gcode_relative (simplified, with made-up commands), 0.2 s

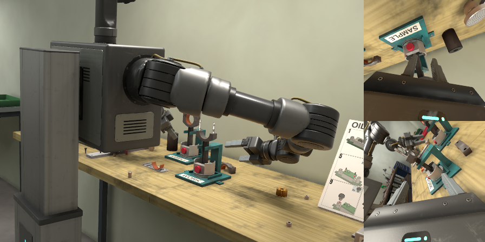R 519 -104 996, -13 96 -25, 78 -6 -62, 85. L 554 301 977, 72 8 -69, 30 86 41, 36. Base. Camera -503 -1024 1343, 63 76 -18, 77 -63 6

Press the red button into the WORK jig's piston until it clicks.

T1 G91 G1 X-2.9 Y14.9 Z-14.3 A-1.7 B-7.9 C1.9 S84.8
